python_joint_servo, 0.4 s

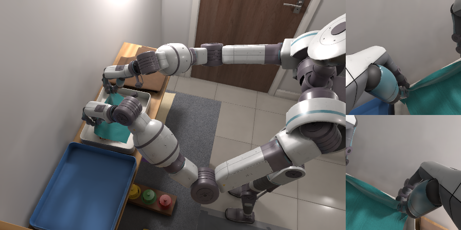R joints 73 10 -52 83 19 -82 52, 861 89 457, 28 7 -96, 96 -1 28, 0, tips 22 49 153, 33 64 155, 6 60 154. L joints 56 24 -15 91 26 -80 16, 864 268 459, 28 -8 -96, -96 1 -28, 0, tips 19 -47 154, 29 -63 155, 5 -62 154. Torso joints 569. Base. Camera 420 898 1522, 10 -57 -82, -97 -23 4
right.servo_j([1.279, 0.179, -0.912, 1.453, 0.331, -1.425, 0.900])
right.gripper.move(0.000)
right.move_thumb(0.022, 0.049, 0.153)
right.move_index(0.033, 0.064, 0.155)
right.move_middle(0.006, 0.060, 0.154)
left.servo_j([0.977, 0.418, -0.254, 1.591, 0.451, -1.405, 0.274])
left.gripper.move(0.000)
left.move_thumb(0.019, -0.047, 0.154)
left.move_index(0.029, -0.063, 0.155)
left.move_middle(0.005, -0.062, 0.154)
torso.move(0.569)
base.move(0.000, 0.000, 0.000)

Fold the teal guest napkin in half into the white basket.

right.servo_j([1.265, 0.186, -0.920, 1.459, 0.358, -1.439, 0.909])
right.move_thumb(0.026, 0.080, 0.139)
right.move_index(0.029, 0.045, 0.146)
right.move_middle(0.007, 0.051, 0.148)
left.servo_j([0.957, 0.423, -0.255, 1.597, 0.461, -1.430, 0.276])
left.move_thumb(0.025, -0.080, 0.140)
left.move_index(0.029, -0.041, 0.145)
left.move_middle(0.007, -0.052, 0.149)
